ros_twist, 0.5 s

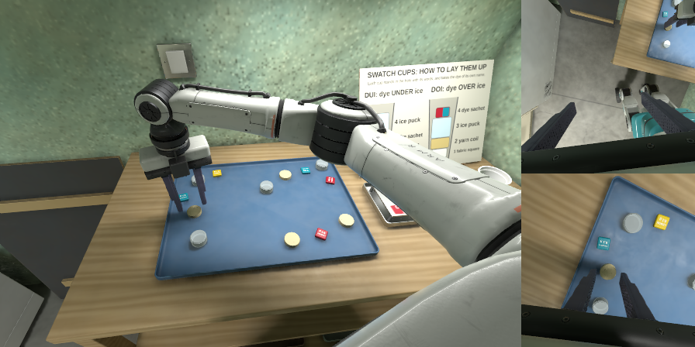R 551 -65 49, 0 0 -100, -10 -100 0, 46. L 342 278 426, 0 0 -100, 0 -100 0, 128. Base. Head -28 43. Camera 143 -39 490, 65 -34 -68, -47 -88 0

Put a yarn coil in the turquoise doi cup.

right_twist: {linear: {x: -0.003, y: -0.001, z: -0.051}, angular: {x: 0.00, y: 0.00, z: 0.00}}
right_gripper: {position: 0.046}
left_twist: {linear: {x: 0.000, y: 0.000, z: 0.000}, angular: {x: 0.00, y: 0.00, z: 0.00}}
left_gripper: {position: 0.128}
cmd_vel: {linear: {x: 0.000, y: 0.000}, angular: {z: 0.000}}
head: {pan: 0.00, tilt: 0.00}
